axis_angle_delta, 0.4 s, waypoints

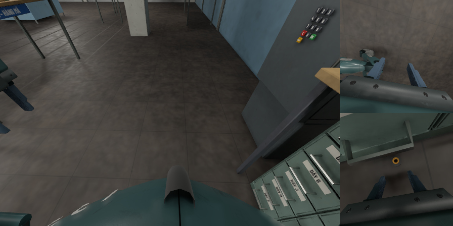R 98 -427 31, -1 -38 -93, -100 1 0, 60. L 299 381 718, 0 1 -100, 100 2 0, 60. Base. Head 3 46. Camera 110 4 944, 70 4 -72, 5 -100 0

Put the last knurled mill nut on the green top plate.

right position: 0.0 0.0 0.0
left position: 0.0 0.0 0.0
base: 0.0 -1.9 0.5
